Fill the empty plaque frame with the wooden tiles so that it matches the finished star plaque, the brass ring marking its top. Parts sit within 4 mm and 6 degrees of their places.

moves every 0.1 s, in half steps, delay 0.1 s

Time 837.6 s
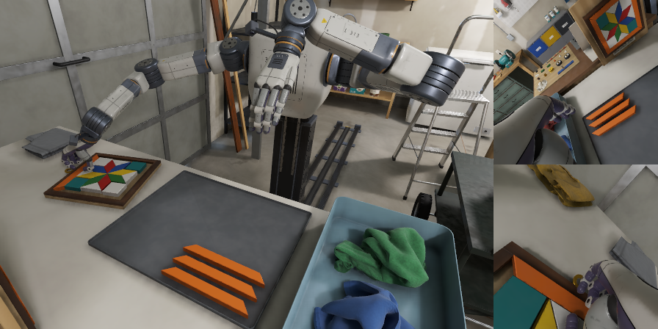C531 R356647472500600498402500518018t517524607i517571608m506543569r490541560l478539555e408577545 L514563403500600500545500589096t515512623i521394624m504394625r487393622l472396602e603541409

R500484500m500501504r500500504l500500503
R500478500503500500500r500500502
R500478500r500500502l500500502
R501482498503500500500
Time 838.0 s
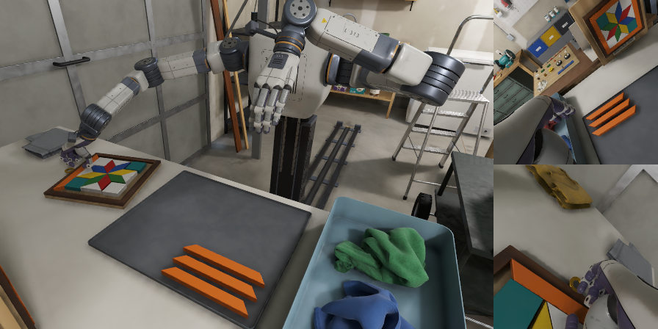C531 R356643473500600499402500518019t517523606i517571608m506544574r490540565l478539558e408576546 L514563403500600500545500589096t515512623i521394624m504394625r487393622l472396602e603541409

R500484500
hold
hold
R500500500
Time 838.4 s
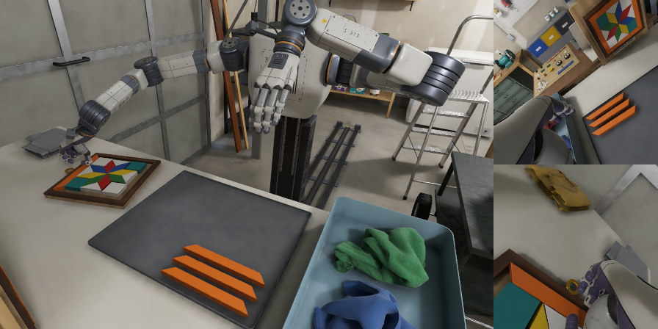C531 R356640473500600500402500518019t517523606i517571608m506544574r490540566l478539560e408575546 L514563403500600500545500589096t515512623i521394624m504394625r487393622l472396602e603541409

hold
B500500501
B500500511
B500500528
B500500544
B500500550
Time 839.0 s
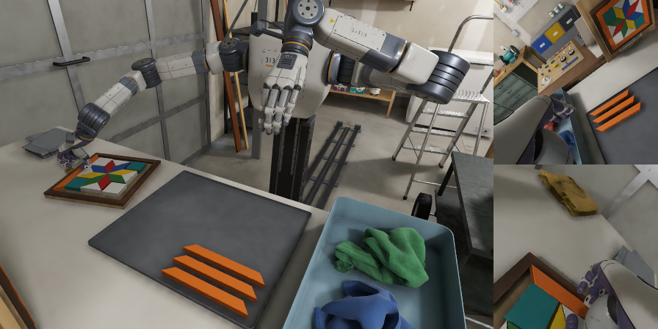C531 R360641462500600500401500512019t517523606i517571608m506544574r490540566l478539560e407575540 L521563402500600500540500591096t515512623i521394624m504394625r487393622l472396602e608541411

B500500545
B500500531
hold
hold
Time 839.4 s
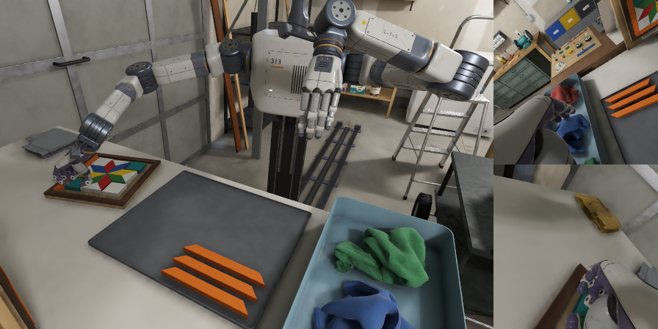C531 R370640440500600500400500501019t517523606i517571608m506544574r490540566l478539560e408575521 L538563399500600500529500596096t515512623i521394624m504394625r487393622l472396602e624541420

hold
hold
hold
hold
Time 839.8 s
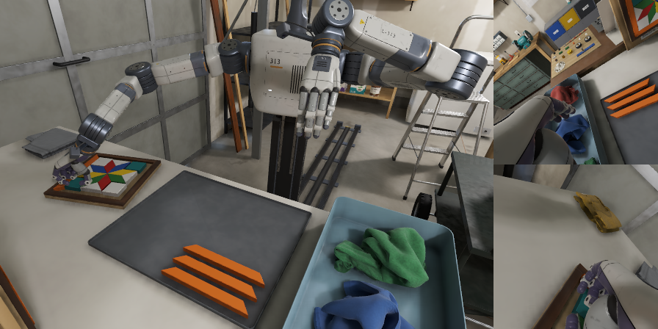C531 R369640441500600500400500501019t517523606i517571608m506544574r490540566l478539560e408575522 L537563399500600500530500595096t515512623i521394624m504394625r487393622l472396602e624541420

hold
R509500495500498500500
R523500487500494500500
R544500476500488500500
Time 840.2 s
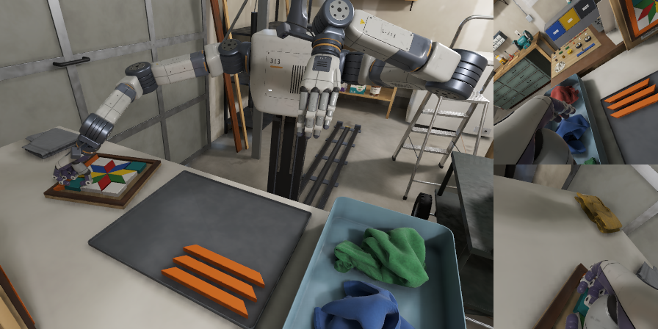C531 R370640440500600500400500500019t517523606i517571608m506544574r490540566l478539560e408575521 L537563399500600500530500595096t515512623i521394624m504394625r487393622l472396602e624541420

R564500466500484500500
R583500455500480500500
R591500452500476500500
R598500449500474500500
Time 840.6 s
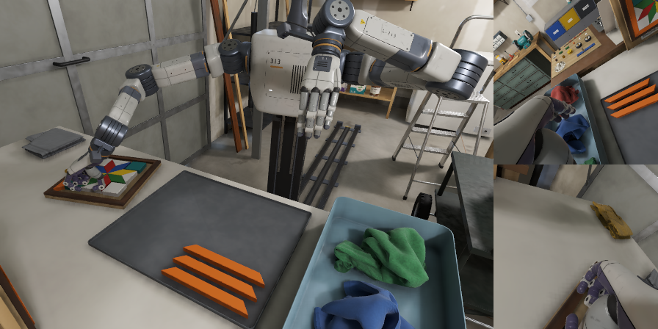C531 R385640432500600500401500487019t517523606i517571608m506544574r490540566l478539560e409577519 L537563399500600500530500595096t515512623i521394624m504394625r487393622l472396602e624541420

R595500450500476500500e511508463
R595502450501476498500e513508457
R593500448500476500500e516512457
R596500448500476500500e519514456
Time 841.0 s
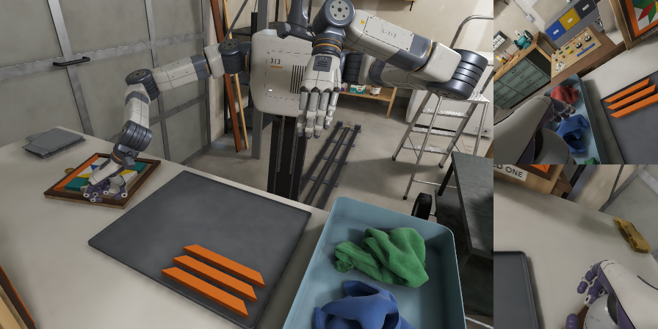C531 R405641421500600500405500469019t517523606i517571608m506544574r490540566l478539560e411579511 L537563399500600500530500595096t515512623i521394624m504394625r487393622l472396602e624541420

R596500448500476500500
R595500450500476500500
R595500450500474500500
R595500450500474500500
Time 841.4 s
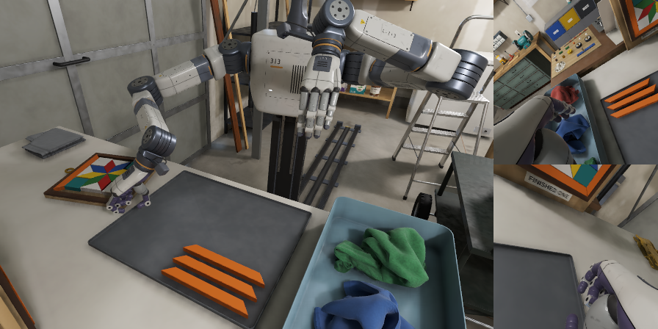C531 R426640410499600500412499453019t517523606i517571608m506544574r490540566l478539560e416583501 L537563399500600500530500595096t515512623i521394624m504394625r487393622l472396602e624541420

R596500448500476500500e534506443
R596500448498476499500
R596500448498476499500
R595500450500476500500
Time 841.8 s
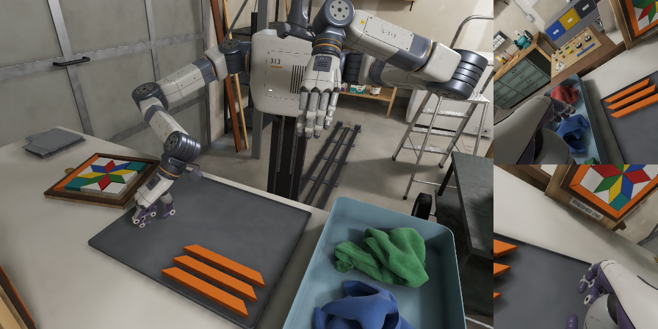C531 R446641399500600500422500437019t517523606i517571608m506544574r490540566l478539560e423585489 L537563399500600500530500595096t515512623i521394624m504394625r487393622l472396602e624541420

R595500450500476500500e547504446
R595500450500474500500e550500445
R595500450500474500500e553500448
R598502449498476499500e559504450
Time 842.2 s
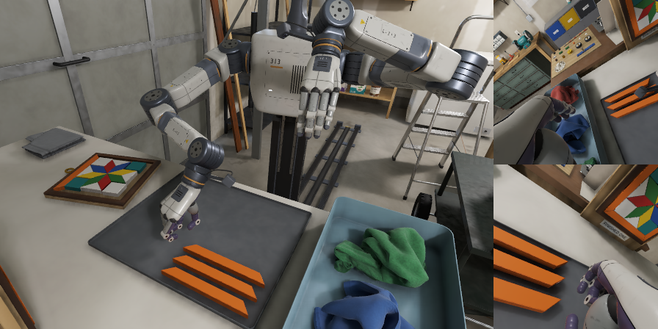C531 R466641388499600500435500424019t517523606i517571608m506544574r490540566l478539560e433587477 L537563399500600500530500595096t515512623i521394624m504394625r487393622l472396602e624541420

R596506451498476499500e562504452
R587512453500478500500e560502458
R571516461500482500500
R552520472498486499500
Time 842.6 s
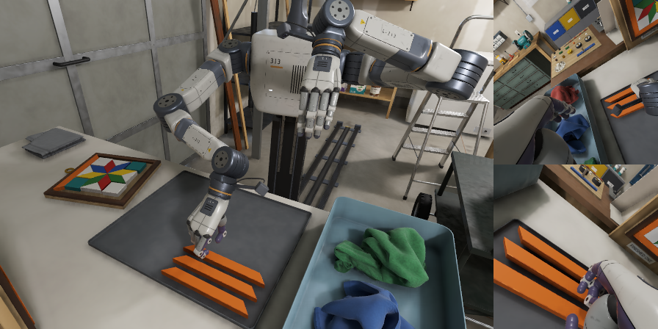C531 R485642378500600500448500414019t517523606i517571608m506544574r490540566l478539560e446587467 L537563399500600500530500595096t515512623i521394624m504394625r487393622l472396602e624541420

R533520483498490499500
R513512493
hold
hold
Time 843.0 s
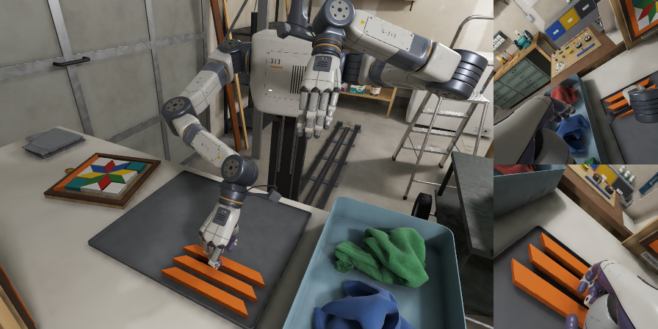C531 R491646374500600500453500411019t517523606i517571608m506544574r490540566l478539560e453588463 L537563399500600500530500595096t515512623i521394624m504394625r487393622l472396602e624541420

hold
R499512502
R499522502
R499524502
R500516500
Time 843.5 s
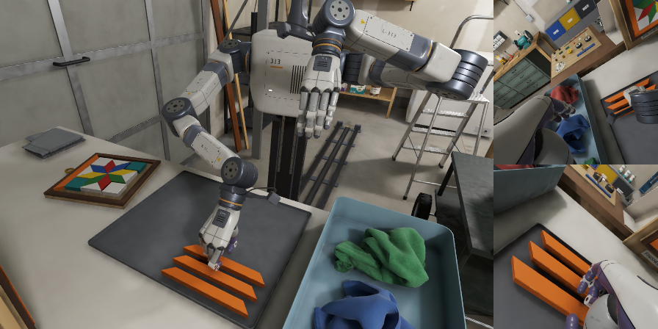C531 R491648375500600500453500412019t517523606i517571608m506544574r490540566l478539560e453590464 L537563399500600500530500595096t515512623i521394624m504394625r487393622l472396602e624541420

R500508500
hold
hold
hold
Rt500505500i501490500
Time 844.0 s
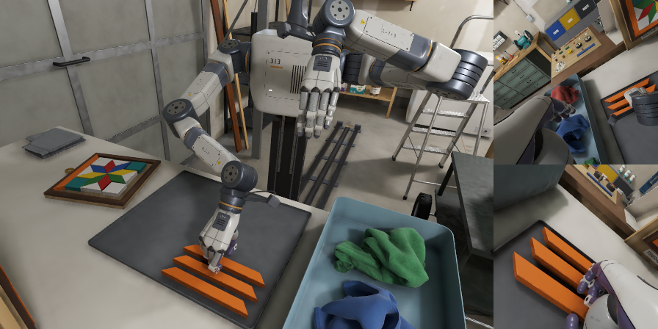C531 R491650375500600500453500412019t517523606i517571607m506544574r490540566l478539560e454591464 L537563399500600500530500595096t515512623i521394624m504394625r487393622l472396602e624541420

hold
Ri501495500
Ri500501500
Rt500499499i500498499
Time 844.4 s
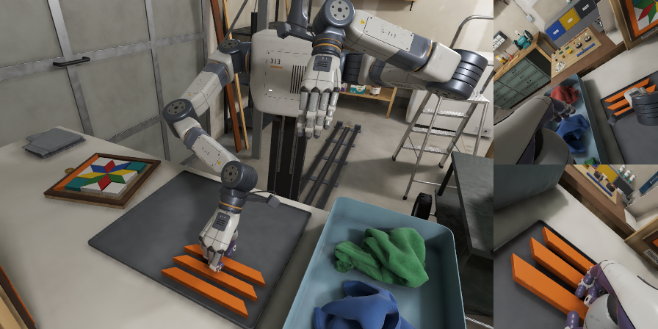C531 R491650375500600500453500412011t517528607i518563608m506544574r490540566l478539560e454591464 L537563399500600500530500595096t515512623i521394624m504394625r487393622l472396602e624541420

Rt500503498i501493497m500500498r500500498l501500498
Rt501508496i502488495m500500497r500500497
Rt501511496i502488495m500500497l501500497
R500498500i502487494m500500497r500500497
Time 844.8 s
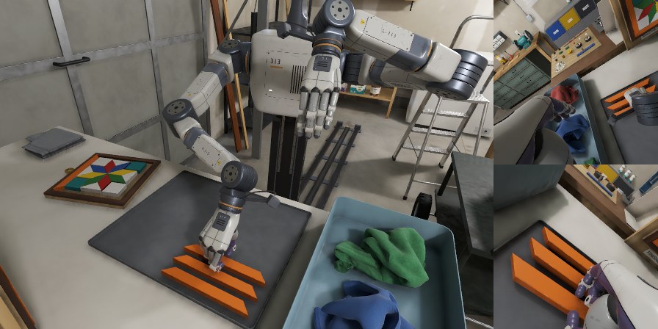C531 R491650375500600500453500412011t517528606i518563608m506544572r490540564l479539558e454591464 L537563399500600500530500595096t515512623i521394624m504394625r487393622l472396602e624541420

R500490500m500500497r500500497l501500498
R494474501t501511495m500500497l501500498
R485454506m500500497r500500497l500500498
R465450519500498500500e456476514
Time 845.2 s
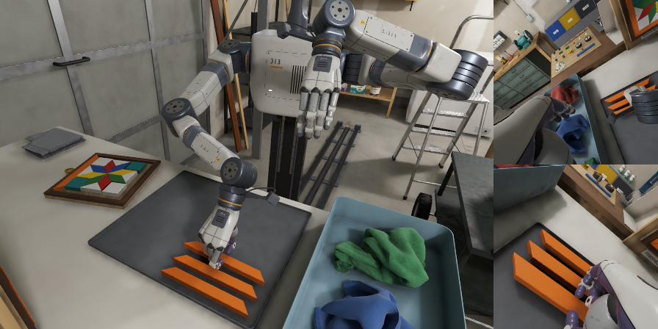C531 R491646375500600500453500412010t518528608i518563608m506544568r490540561l479539555e453590464 L537563399500600500530500595096t515512623i521394624m504394625r487393622l472396602e624541420

R444460533500496500500m500500497r500501497l500500498e437476529
R424476542500494500500
R411486550500492500500m500500497r500501498l500501498
R405494553500492500500
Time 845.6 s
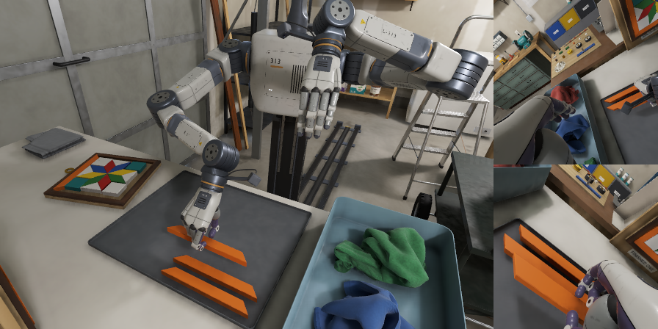C531 R478639382500600499456499410010t518528608i518563608m507544565r490541558l479540553e440586470 L537563399500600500530500595096t515512623i521394624m504394625r487393622l472396602e624541420

R401496555502494501500e424486572
R401500555503494500500m500501499r500501499l500501499e428480576
R403500554501492498500e436482579
R401500555500492500500e443482583
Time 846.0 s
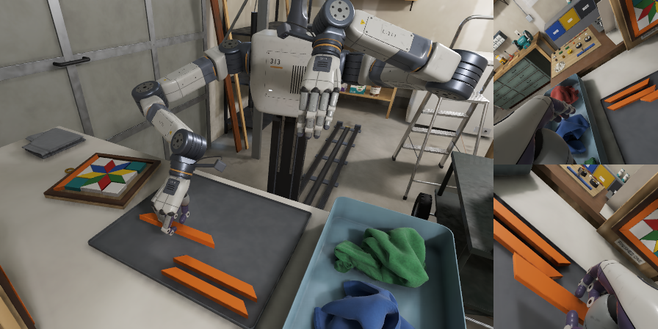C531 R457638394500600500461500408011t518528608i518563608m507544563r490542557l478541552e424583486 L537563399500600500530500595096t515512623i521394624m504394625r487393622l472396602e624541420

R401500555500492500500r499501499e450478580
R399500555500492500500
R401500555501494498500
R401500555501494498500
